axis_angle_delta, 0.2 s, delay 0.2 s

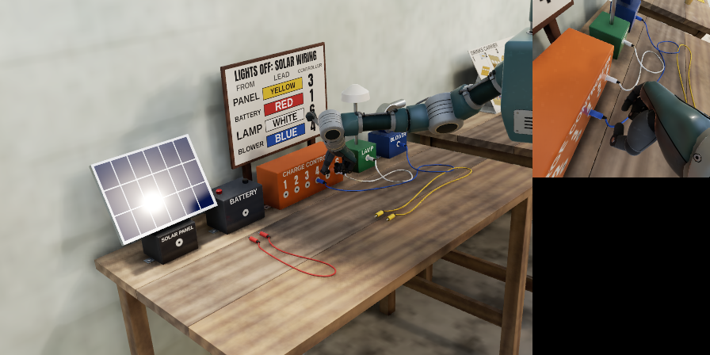R 659 -154 79, 37 6 -93, -30 -94 -17, 13, tips 17 27 106, 17 66 108, 6 43 74, -10 40 66, -21 40 59. Base. Camera -142 1358 770, 53 -76 -37, -84 -54 -8

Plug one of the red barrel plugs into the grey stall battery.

position: -0.8 0.2 0.5; rotation: -0.01 0.97 -0.24 0.3; gripper: 1.3; thumb: 0.0 0.0 0.1; index: 0.0 0.0 0.0; middle: 0.0 0.0 0.0; ring: 0.0 0.0 0.0; little: 0.0 0.0 0.0
base: 0.0 0.0 0.0
